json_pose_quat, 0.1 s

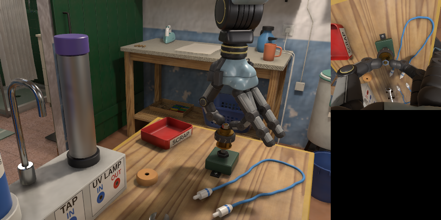R 700 -2 118, -1 0 -100, -92 -38 1, 16, tips 0 -21 158, 30 123 158, 0 18 160, -30 125 157. Camera 165 416 429, 84 -39 -38, -41 -91 2
{"arm": {"position": [0.700, -0.002, 0.118], "rotation": [0.003, 0.832, -0.555, -0.003], "gripper": 0.016, "thumb": [0.000, -0.021, 0.158], "index": [0.030, 0.123, 0.158], "middle": [0.000, 0.018, 0.160], "ring": [-0.030, 0.125, 0.157]}}

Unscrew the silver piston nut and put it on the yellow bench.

{"arm": {"rotation": [0.003, 0.842, -0.540, -0.003], "gripper": 0.009, "thumb": [0.000, -0.018, 0.158], "index": [0.030, 0.125, 0.157], "middle": [0.000, 0.013, 0.160]}}
